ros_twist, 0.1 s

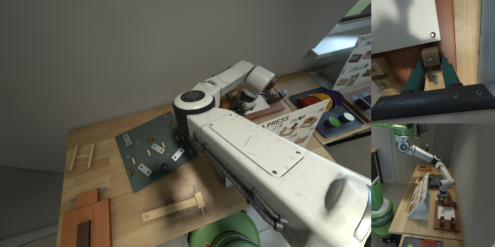R 763 -193 56, 0 0 -100, -100 0 0, 36. Base. Head -17 63. Camera 503 176 619, 43 -13 -89, -29 -96 0

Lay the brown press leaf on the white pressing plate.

twist: {linear: {x: -0.020, y: 0.074, z: 0.100}, angular: {x: 0.00, y: 0.00, z: 0.13}}
gripper: {position: 0.052}
cmd_vel: {linear: {x: 0.000, y: 0.000}, angular: {z: 0.00}}
head: {pan: 0.00, tilt: 0.00}
